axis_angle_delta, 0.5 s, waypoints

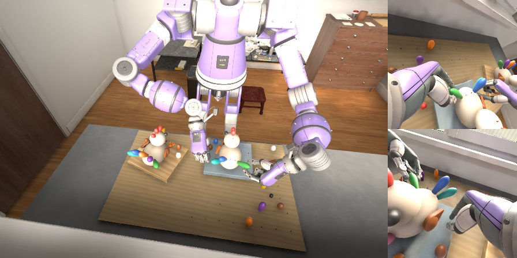R 419 -19 49, 0 33 -94, 100 -2 -1, 1, tips 15 35 124, 16 58 125, 6 44 74, -10 41 66. L 475 131 102, -57 -69 -44, -76 26 59, 7, tips 8 -31 124, 17 -61 126, 7 -45 63, -10 -43 55. Base. Camera 911 -10 728, -69 -10 -72, -14 99 0

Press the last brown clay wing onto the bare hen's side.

right position: 0.1 0.2 1.2; rotation: 0.47 -0.83 -0.29 0.6; gripper: 0.4; thumb: 0.0 -0.2 0.0; index: -0.1 0.1 0.0; middle: -0.1 0.0 0.0; ring: 0.0 0.0 0.0
left position: -0.1 3.3 0.3; rotation: 0.11 -0.60 -0.79 15.1; gripper: 2.3; thumb: 0.5 1.2 0.1; index: -0.1 -1.3 0.0; middle: 0.0 0.0 0.6; ring: 0.0 0.1 0.5
base: 0.0 0.0 0.0
